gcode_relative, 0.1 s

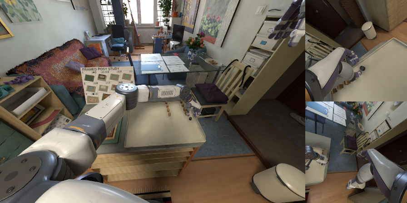R 591 -161 543, 0 0 -100, 100 0 0, 96, tips 15 -12 123, 21 106 124, 4 106 125, -13 107 122, -28 104 102. L 671 -15 60, 0 0 -100, -43 90 0, 31, tips 15 -24 124, 24 -70 125, 6 -69 125, -10 -40 66, -21 -39 60. Base. Head 25 41. Camera 126 36 597, 68 32 -66, 42 -91 0

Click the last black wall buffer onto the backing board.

G4 P0
